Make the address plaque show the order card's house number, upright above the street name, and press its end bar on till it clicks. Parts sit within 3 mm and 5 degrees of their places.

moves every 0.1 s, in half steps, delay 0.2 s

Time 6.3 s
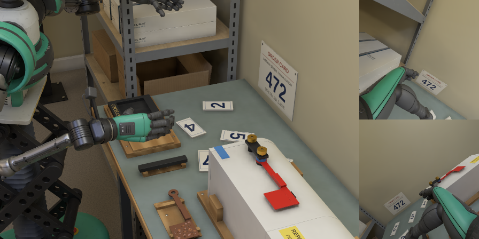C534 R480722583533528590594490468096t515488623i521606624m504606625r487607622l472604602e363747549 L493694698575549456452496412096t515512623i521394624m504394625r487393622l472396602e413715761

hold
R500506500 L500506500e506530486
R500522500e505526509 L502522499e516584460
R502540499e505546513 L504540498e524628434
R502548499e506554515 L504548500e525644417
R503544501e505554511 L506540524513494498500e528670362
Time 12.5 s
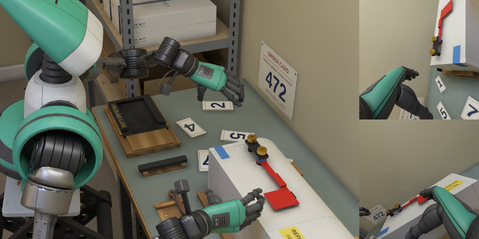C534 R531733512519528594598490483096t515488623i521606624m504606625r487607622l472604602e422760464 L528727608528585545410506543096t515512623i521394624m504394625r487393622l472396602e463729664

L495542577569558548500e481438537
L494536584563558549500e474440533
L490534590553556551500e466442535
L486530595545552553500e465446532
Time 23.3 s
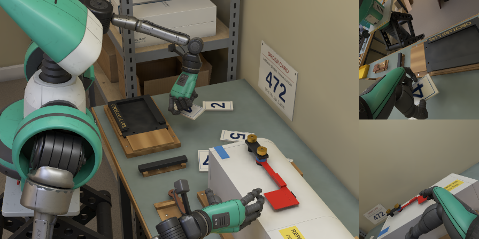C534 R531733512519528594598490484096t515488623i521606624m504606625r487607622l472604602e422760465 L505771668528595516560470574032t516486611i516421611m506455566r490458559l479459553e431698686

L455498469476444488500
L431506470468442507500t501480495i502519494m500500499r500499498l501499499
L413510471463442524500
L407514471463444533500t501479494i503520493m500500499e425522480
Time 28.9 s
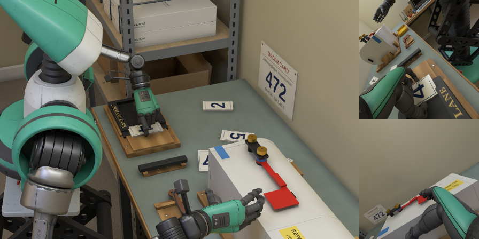C534 R531733512519528594598490483096t515488623i521606624m504606625r487607622l472604602e422760465 L469786658500600503467498594038t515490617i515418618m506454563r490457556l478458551e387708681

L514494502516500505500t500500499
L510496506516500505500m500501502r500501501l500501501
L502496513511500503500t500501500i501501500m500501505r500500503
L494498523505500502500i501502499m500501505
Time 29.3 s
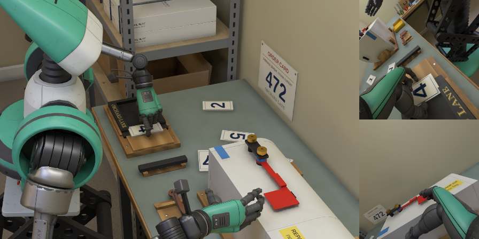C534 R531733512519528594598490483096t515488623i521606624m504606625r487607622l472604602e422760465 L471785659496599512468487594040t515490617i514414618m506454563r490457556l478458551e390706682

L488498533503500501500r500500502l500500501
L484500544503500501500r500501502l501500502
L481500550i500501500r500501501
L479500556r500501501e479506490
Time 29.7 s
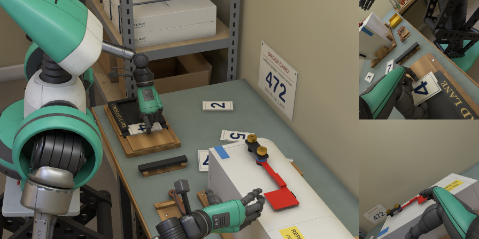C534 R531733512519528594598490483096t515488623i521606624m504606625r487607622l472604602e422760465 L470784663494598518468482593040t515490617i515415617m506456568r490457559l478459552e390706682

L479500556l500501501e483506493
L481500550e488506495
L487498540i500501500e492500497
L490500525e497500499
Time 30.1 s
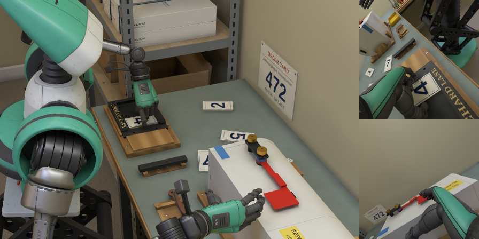C534 R531734512519528594598490483096t515488623i521606624m504606625r487607622l472604602e422761464 L466785674494598518468481593040t515491617i515416617m506456568r490458560l478459554e386707681

L497500511i500501500e498500501
Le500500500
hold
hold
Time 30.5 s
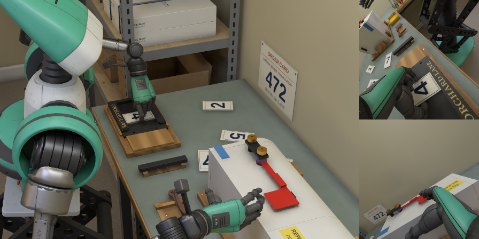C534 R531733512519528594598490483096t515488623i521606624m504606625r487607622l472604602e422761464 L464784680494598518468481593040t515491617i515416617m506456568r490458560l478460554e385707680

hold
L503484496500504500500t500500501i500499501
L509466491500508500500
L519456481501520497500m500501502r500500502l501500502
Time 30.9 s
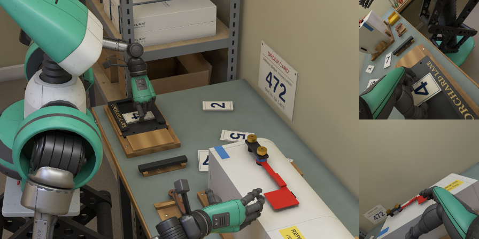C534 R531733512519528594598490483096t515488623i521606624m504606625r487607622l472604602e422760464 L464784679494598518469481593040t515491617i515416618m506456568r490458560l478460554e385707680

L532458470502534495500t500501500i500499500m500501504l500500503
L547466456504548487500m500501505
L555476445508560480500r500500502l500500502
L558480439515566477500r500500502l501500502
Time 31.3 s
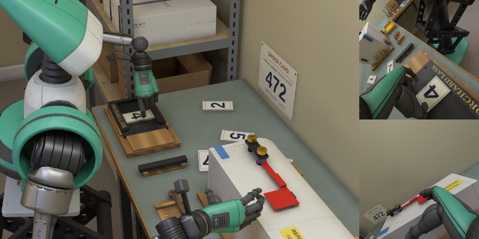C534 R531733512519528594598490483096t515488623i521606624m504606625r487607622l472604602e422760464 L469776675500598520484481597040t515491617i515415618m506457571r490458562l478460556e387706681

L559478436520568474500r500500502
L560478438520566474500m500500501
L560482438520564478500r500501501l500501501
L561488439520562485500
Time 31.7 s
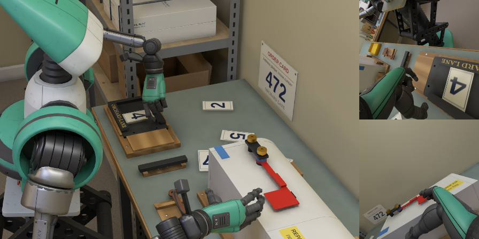C534 R531733512519528594598490483096t515488623i521606624m504606625r487607622l472604602e422760464 L482771663527593525525468592041t515492617i515415618m506457573r490458564l479460559e397704685

L564494440518560495500r500501501
L566500441514560506500r500501501e627474502
L568508440510560515500e646468486
L570514444507560528500
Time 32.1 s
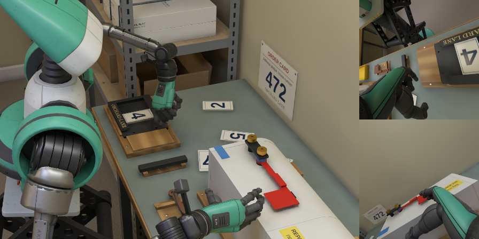C534 R531733512519528594598490483096t515488623i521606624m504606625r487607622l472604602e422760464 L497769649544588520562454564041t515492617i515415618m506457574r490460565l478461559e421701688

L570524444504560538500
L570530444500558545500
L568540445497556547500
L559554449497546542500
